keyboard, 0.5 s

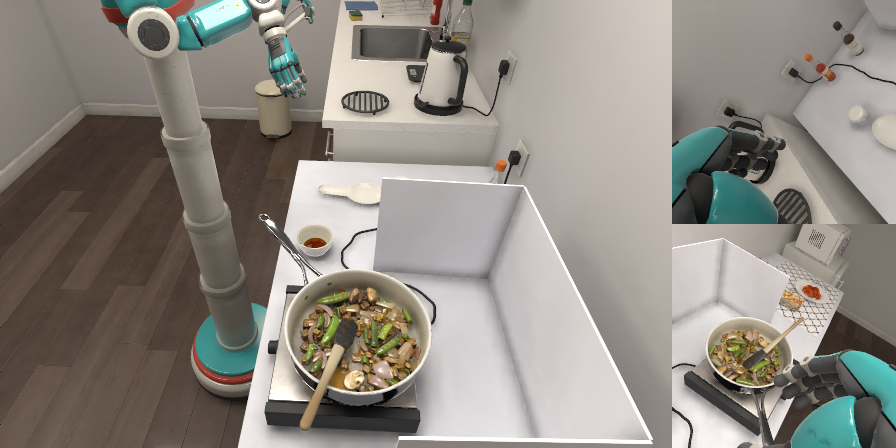R -62 323 767, 47 88 5, -4 8 -100, 39, tips 10 6 82, 14 56 83, 3 55 83, -8 56 80, -19 57 72. L -100 306 1138, 0 100 0, -100 0 5, 63, tips 10 8 81, 14 -69 82, 3 -70 83, -8 -70 80, -19 -69 68. Camera 813, 1 66 75, 100 -1 0

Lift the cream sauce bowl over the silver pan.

R> f43 L> f44 s1
